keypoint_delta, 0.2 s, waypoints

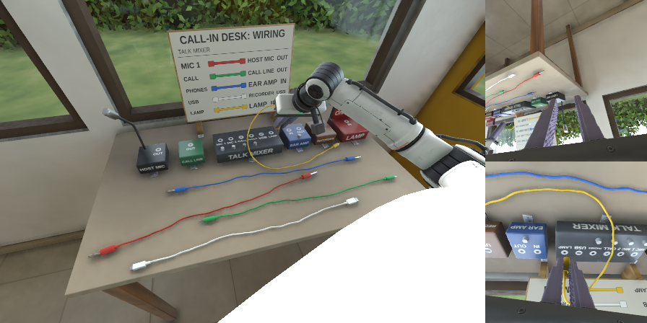R 127 403 564, -18 81 55, -98 -10 -17, 11. L -490 339 17, 13 57 81, -99 0 15, 32. Base. Head -33 46. Camera 534, 0 72 69, 100 0 0

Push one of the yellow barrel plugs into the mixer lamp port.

R485531550501499500523505501 L501500500497500500497501501 B500500500 E500500
